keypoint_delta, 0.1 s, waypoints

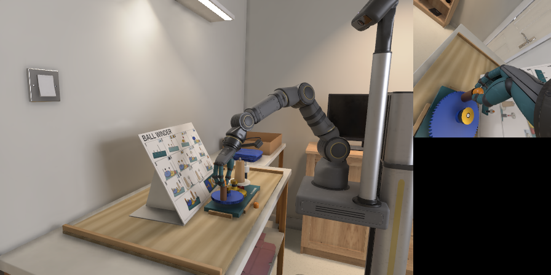R 57 276 841, -1 100 0, -70 -1 -71, 10, tips 13 26 104, 20 49 105, 5 49 105. Base. Camera 391, 0 15 99, 100 -1 0

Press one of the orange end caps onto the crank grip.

R500508499493500494507500510t499511497i500497499m500493497 B500499500
